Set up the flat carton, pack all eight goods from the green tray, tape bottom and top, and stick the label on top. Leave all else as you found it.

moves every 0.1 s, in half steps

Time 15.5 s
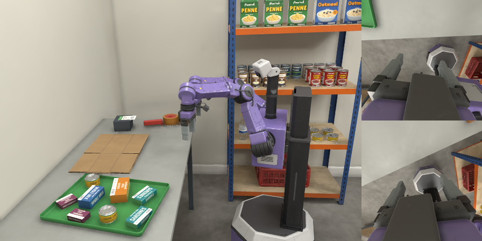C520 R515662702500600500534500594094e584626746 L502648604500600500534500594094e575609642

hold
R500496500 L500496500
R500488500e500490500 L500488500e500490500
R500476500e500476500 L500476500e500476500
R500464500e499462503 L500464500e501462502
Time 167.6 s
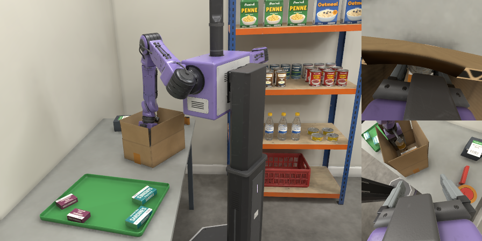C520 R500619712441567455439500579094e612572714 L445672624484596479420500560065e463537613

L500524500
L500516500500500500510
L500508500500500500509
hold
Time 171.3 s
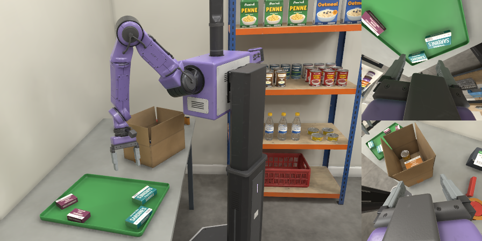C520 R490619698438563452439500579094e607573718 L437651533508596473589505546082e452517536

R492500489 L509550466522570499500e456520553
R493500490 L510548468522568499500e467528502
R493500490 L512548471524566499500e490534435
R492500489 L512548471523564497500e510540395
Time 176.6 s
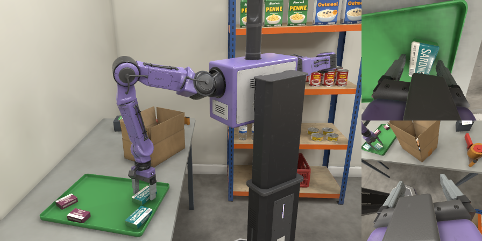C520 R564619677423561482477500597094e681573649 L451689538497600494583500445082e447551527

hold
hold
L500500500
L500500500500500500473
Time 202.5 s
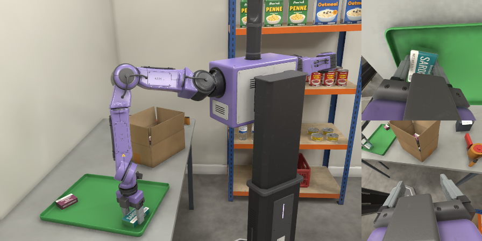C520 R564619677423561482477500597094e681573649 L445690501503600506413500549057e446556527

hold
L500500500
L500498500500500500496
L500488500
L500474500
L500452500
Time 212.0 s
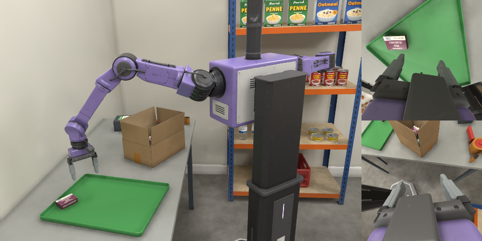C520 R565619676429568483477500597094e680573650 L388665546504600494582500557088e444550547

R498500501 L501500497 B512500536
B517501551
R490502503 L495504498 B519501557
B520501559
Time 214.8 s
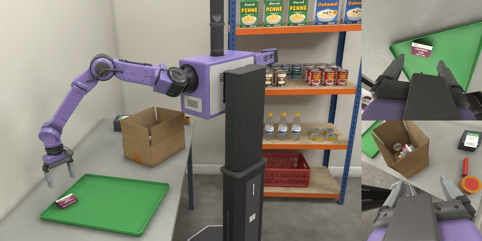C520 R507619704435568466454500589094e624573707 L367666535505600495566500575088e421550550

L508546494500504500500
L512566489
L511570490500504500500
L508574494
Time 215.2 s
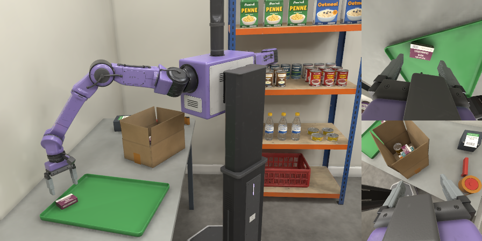C520 R507619704435568466454500589094e624573707 L368675534505600495568500574092e420557548

L504574498500502500500
L502568499
L500554500
L500540500
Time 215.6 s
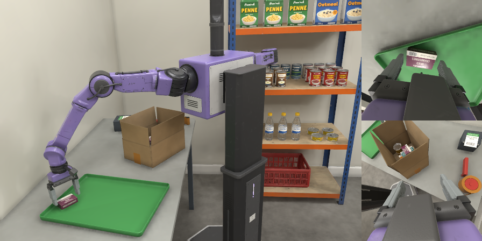C520 R507619704435568466454500589094e624573707 L369686533506600495568500573092e418567548

L500526500
L500514500
hold
hold
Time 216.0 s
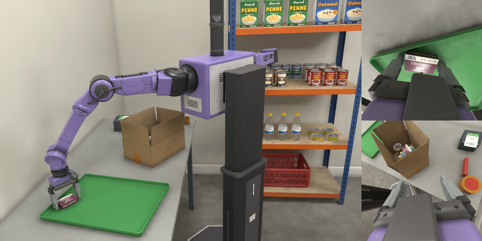C520 R507619704435568466454500589094e624573707 L369690533505600495568500573092e418570548

L500500500500500500479
hold
hold
hold
L500496500
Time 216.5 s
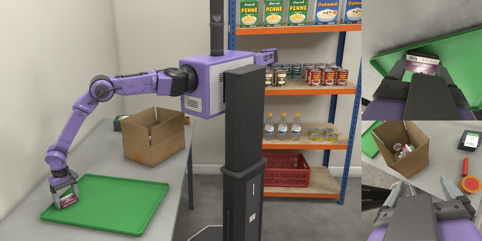C520 R507619704435568466454500589094e624573707 L369690533505600495568500573074e418570548

L500488500500500500497
L500474500500500500497
L500452500
L500438500
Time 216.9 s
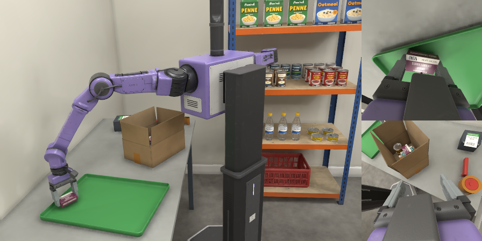C520 R506619704435568466454500589094e624573707 L369686533505600495568500573074e418567548

L500448500
hold
L502492499
hold
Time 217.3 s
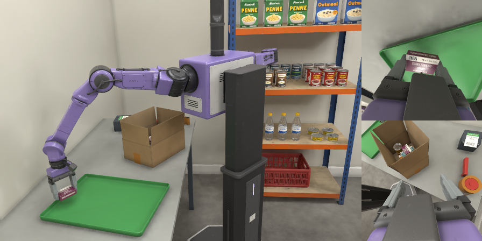C520 R507619704435568466454500589094e624573707 L369680533505600495568500573074e419561547

hold
hold
hold
L501498502
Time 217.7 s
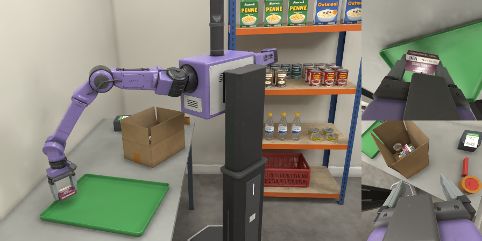C520 R507619704435568466454500589094e624573707 L369680533505600495568500573074e419561547

hold
hold
L501500502
hold
hold
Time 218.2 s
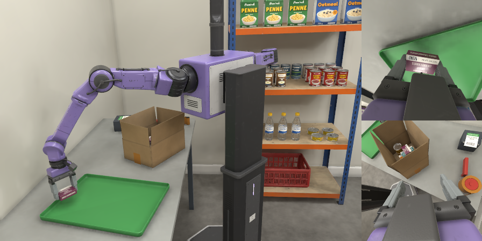C520 R507619704435568466454500589094e624573707 L369680534505600495568500573074e419561548

hold
Le502500492
Le508502473
Le512504462
Le514508454
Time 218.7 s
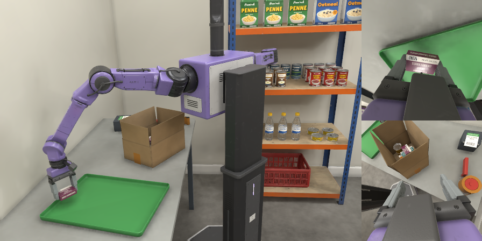C520 R506619704435568466454500589094e624573707 L369680534505600495568500573074e420561544

Le517508455
Le519512451
Le521516450
Le520520453
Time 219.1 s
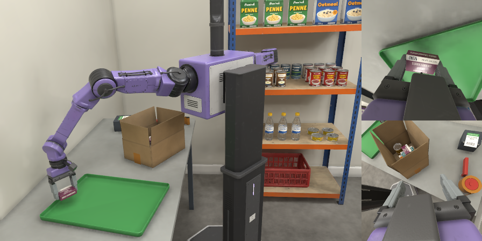C520 R506619704435568466454500589094e624573707 L369680534505600495568500573074e423563536

Le521522455
Le522526457
Le525526457
Le524532460
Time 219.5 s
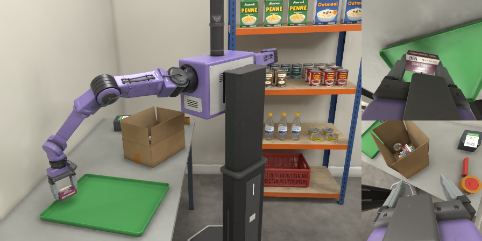C520 R507619704435568466454500589094e624573707 L369680534505600495568500573074e427567529

Le522530468
Le517526473
Re500498500 Le514522479
Re500500500 L502494504e510506488
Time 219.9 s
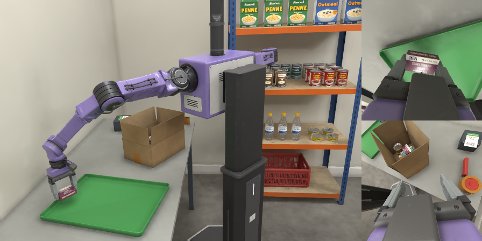C520 R506619704435568466454500589094e624573707 L369680534505600495568500573074e430572523

L517468523492500506500e494436514
L539432543482500514500e488364542
L561400560473498521500e492314574
L578382570469496523500e506308601
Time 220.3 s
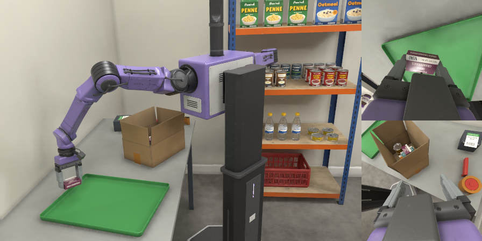C520 R506619704435568467454500589094e624573707 L375669541496599485567514573074e429555529

L583376576467494524500e519322626
L582378579467496524500e535340642
L580380578467496524500
L581380580467496522500
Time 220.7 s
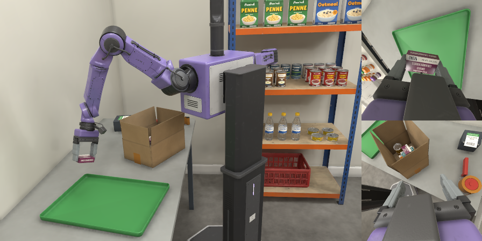C520 R506619704435568466454500589094e624573707 L389648554482593467561537570074e434526551

L581376580467496522500e590396640
L583376580467496522500e606412623
L582374579467496524500e619428605
L582376579467496524500e628440593
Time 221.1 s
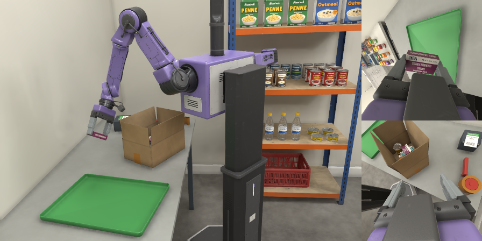C520 R507619704435568466454500589094e624573707 L401629566472583451554556563074e451509573

L581376580467496522500e633454577
L582380583467496522500e636468564
L573400574473496517500e613482547
L556432559483498511500e580492532
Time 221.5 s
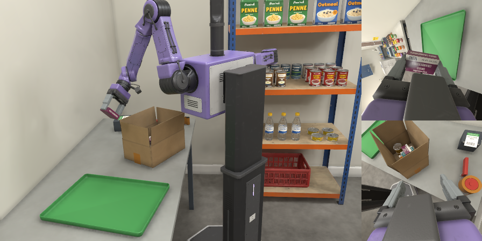C520 R507619704435568466454500589094e624573707 L415606580462566436542574552074e474503584

L538462541491498505500e552498525
L530478532493498499500e481496474
L524480533496498500500e423500428
L522478533496500502500e415502421
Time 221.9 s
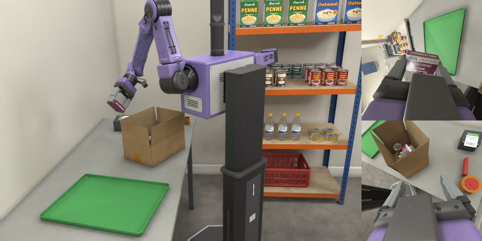C520 R507619704435568466454500589094e624573707 L421601586462563433541577549074e475502582

L520476533497500504500e452504457
L536476551498500501500e496502505
L561476590504498498500e520500534
L580490625513498491500e522504550
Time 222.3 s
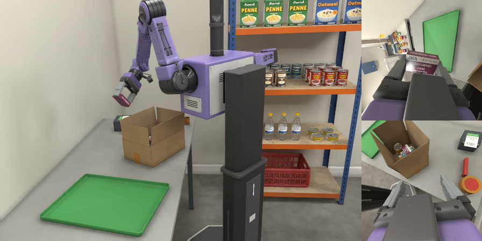C520 R506619704435568467454500589094e624573707 L428597596461563433540577550074e471502578

L586514645525498482500e505510552
L581542649536500474500e478518548
L575566650544500468500e453524543
L570580649549500465500e438532542
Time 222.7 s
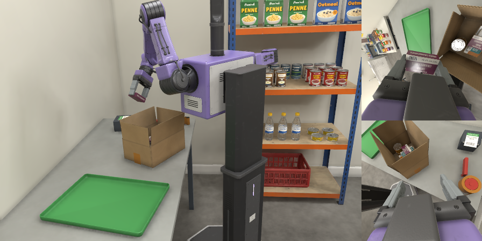C520 R507619704435568466454500589094e624573707 L442604621472580447550559563074e470504587

L571588650553500463500e430540539
L571590650556500461500e428546540
L572590652556500461500e429552542
L567594643555500462500e441554551
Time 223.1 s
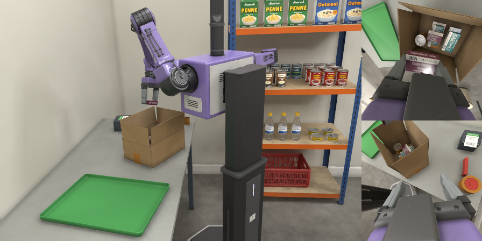C520 R507619704435568467454500589094e624573707 L454619647491596474559526577074e458512595

L559608629548502468500e450564560
L543628599539502475500e460572571
L528648562526500484500e469584578
L513662529e480590581
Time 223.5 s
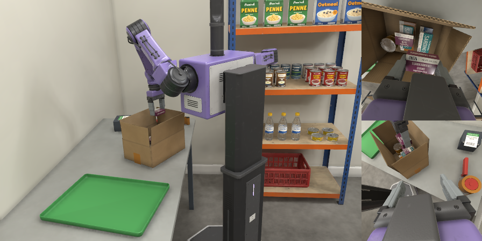C520 R507619704435568467454500589094e625573707 L461641662505600494561502579074e451524606

L505670509e489598583
L501652502e495594573
L500620500
L502582499
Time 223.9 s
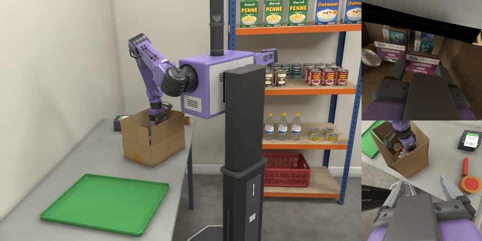C520 R506619704435568467454500589094e625573707 L461665663506600495561501580074e450539619

L502554499503502501500
L502534499
L500520500
L500512500500500500509
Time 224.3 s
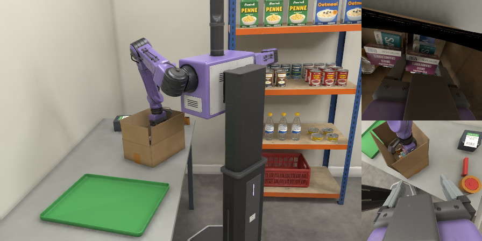C520 R507619704435568466454500589094e624573707 L461671663506600496561500579074e450545622

hold
hold
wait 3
R497492490492518484500 L498460501
R492486481485534467500 L498420501
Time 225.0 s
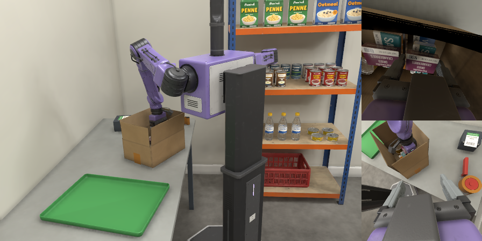C520 R507619704435569467456501590094e624573707 L461671663506600495561500579083e450545622

R490480473478548455500 L498384501e497420447
R490478469477552453500 L501378497e496420441
R493478470478556455500 L499380498e497426438
R496478471478558455500 L496382500500502500500e499434439
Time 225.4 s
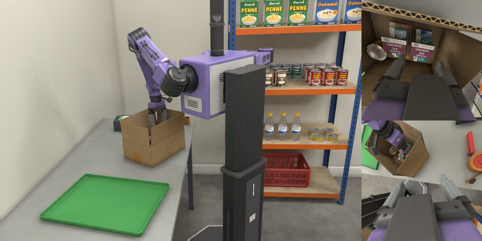C520 R505616699447581474486522597094e618572711 L461651663506600496561500579083e450531613

R500482470480560458500 L489386506500506500500e498444440
R505482470481562460500 L478390509500510500500e494456442
R510484468485564463500 L456402519498522501500e484476452
R512484467486566465500e459470517 L437418527501532502500e471496463
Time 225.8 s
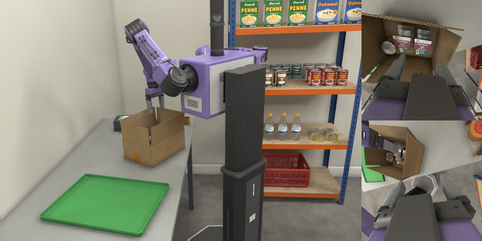C520 R506612694459590482527531591094e611570715 L458632665505600496565500576083e449522603

R514484467489566467500 L430442530503542496500
R517486468490568469500 L434462528508546489460
R520488469493568470500 L448478521509548484460
R523488467494570472500 L459484513511550483460
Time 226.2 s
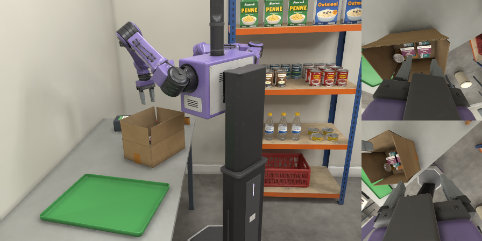C520 R508610689471595491566527571094e604564718 L447624670509600498583494556043e441527598

R525488466497570472500 L470488507509550486460
R528488467498570474500e462460504 L474490502509552491460
R528488467498570474500e458458502 L476492501509552495500
R530488466498570474500e459456499 L475494500508552498500
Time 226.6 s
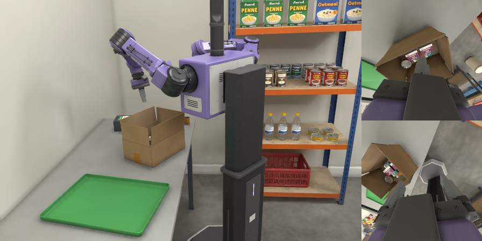C520 R513608683484599498592515537094e598557719 L442622670515599499595486528000e434532595

R527488465498568474500e460450496 L475494500507552501500
R526490468499564476500e462452493 L477494499508548502500
R519492476500546482500 L484496499505534502500
R511494487499528489500 L490498498504520503500
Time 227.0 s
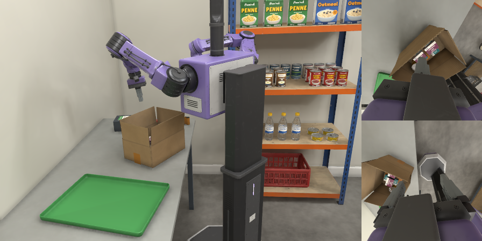C520 R517606677498600500600502501094e591549718 L438621670514599500599486499000e431535593

R504498495
hold
L501500502500500500500
hold
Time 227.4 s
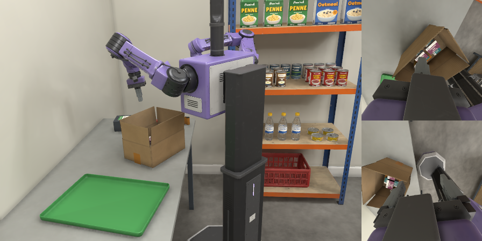C520 R518606677500600500600500496094e591548718 L437621670514599500599486496000e431536592

hold
hold
hold
B500500501
B500500505
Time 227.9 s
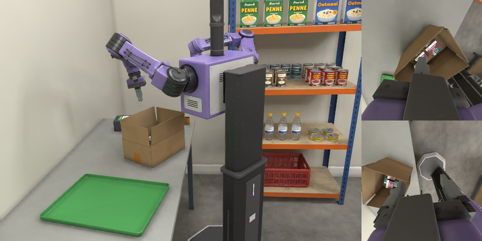C520 R518606677500600500600500496094e591548718 L437621670514599500599486496000e431536593

B500500510
B500500517
B500500522
L498500496 B500500528
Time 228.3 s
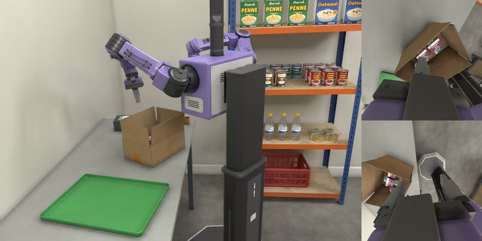C520 R514606675500600500600500501094e586548719 L434621665514599500599486501000e431536588

B500500533
B500500539
R499500498 B500500544
B500500549
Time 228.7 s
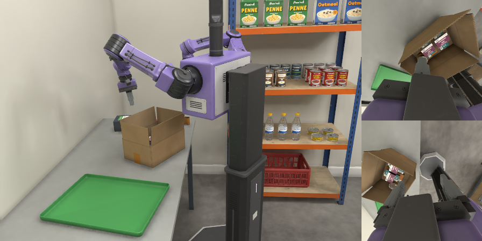C520 R505606671500600500599500512094e573548723 L427621652514599502598486512000e432536576

B500500553
L499500498 B500500558
B500500562
B500500567
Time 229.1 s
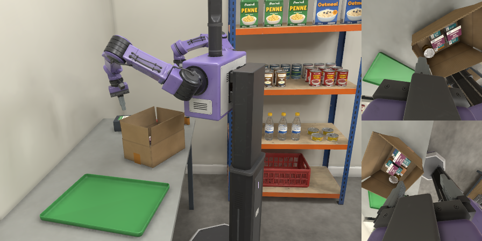C520 R493606664500600500596500528094e552548726 L419621632513599504595486528000e437536558

B500500571
B500500575
R499498498 B500500578
B500500580
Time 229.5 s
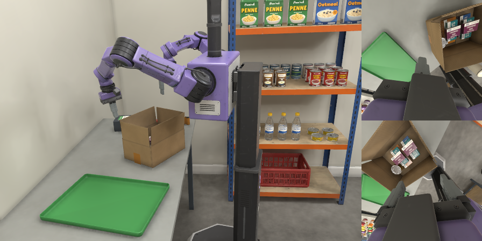C520 R480606651500600500588500547094e525548724 L414621604512599507587486547000e447536537

B500500583
L501498497 B500500586
B500500589
B500500591
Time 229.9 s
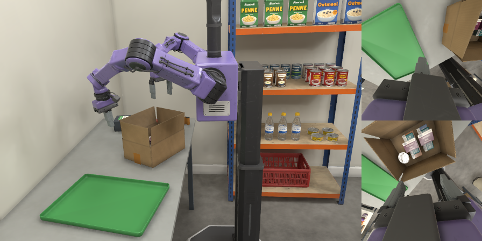C520 R468606634500600500574500567094e496548716 L416621572510599509573486567000e463535515

B500500592
R502500499500498500500 L500500500 B500500593
B500500593
B500500594
